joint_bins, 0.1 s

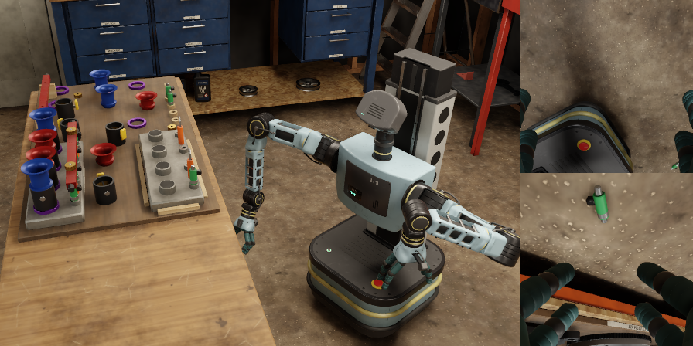R joints -58 112 -17 107 -72 -22 78, 344 -432 167, 53 17 -83, -26 97 4, 47, tips 19 -32 132, 19 31 131, -19 31 131, -19 -32 131. L joints 128 82 -98 117 -70 114 9, 354 352 571, 0 0 -100, 87 -50 0, 112, tips 19 66 131, 19 -66 131, -19 -66 131, -19 66 131. Torso joints 134. Base. Camera 1457 1008 1702, -55 -64 -54, -76 65 1

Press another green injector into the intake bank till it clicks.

106 89 173 120 92 154 128 107 128 128 128 128 128 128 128 128 128 128 128 128 123 128 133 128 128 128 128 255 128 128 128 128 128 128 128 128 128 128 128 128 128 128 128 128
